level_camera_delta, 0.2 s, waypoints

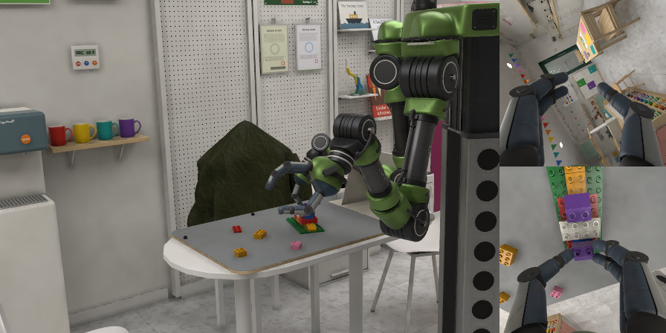R 194 584 2077, 2 100 1, 98 -2 21, 26, tips 0 -21 144, 12 22 147, -12 21 146. L 49 309 1179, -92 29 -26, 38 84 -39, 43, tips 0 30 145, 12 -29 146, -12 -29 146. Base. Camera 1422, -1 20 98, 100 4 0

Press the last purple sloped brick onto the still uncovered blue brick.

R500506499501500497486t500515494i500486496m500488496 L500500500500500500501t500500500i500500500m500500500 B500500500
